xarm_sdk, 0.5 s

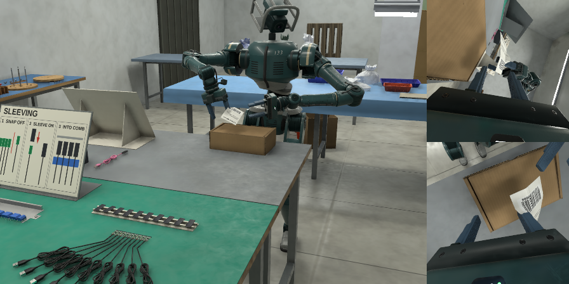R 544 -94 950, -13 27 -95, 17 95 25, 80. L 491 35 969, 58 -80 -15, 25 0 97, 46. Base. Camera 2321 628 1436, -87 -38 -31, -39 92 -2
right.set_servo_cartesian([543.5, -94.0, 950.0, 165.2, -9.8, 172.3])
right.set_gripper_position(619)
left.set_servo_cartesian([491.0, 35.2, 969.3, 98.7, 11.3, 37.7])
left.set_gripper_position(359)
base.move(0.0, 0.0, 0.0)

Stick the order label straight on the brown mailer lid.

right.set_servo_cartesian([543.6, -94.1, 941.9, 164.8, -10.3, 171.9])
left.set_servo_cartesian([491.5, 35.3, 975.9, 98.7, 11.3, 37.7])
left.set_gripper_position(386)
base.move(0.1, -0.1, 0.0)
